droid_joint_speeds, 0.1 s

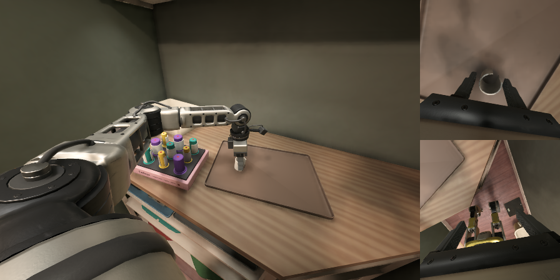R joints 123 41 -88 118 -57 98 -100, 317 -126 270, 0 0 -100, 0 -100 0, 110. L joints 77 53 -81 89 -96 81 -19, 502 273 37, 8 -11 -99, -81 -58 0, 59. Torso joints 403. Base. Head 44 34. Camera 104 62 435, 60 58 -56, 70 -72 0

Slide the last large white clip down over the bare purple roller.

[0.00, 0.00, 0.00, 0.00, 0.00, 0.00, 0.00, 0.00, -0.02, 0.04, 0.01, 0.04, 0.00, -0.05, 0.05, 0.46, 0.000, 0.000, 0.000, 0.00, 0.00, 0.00]
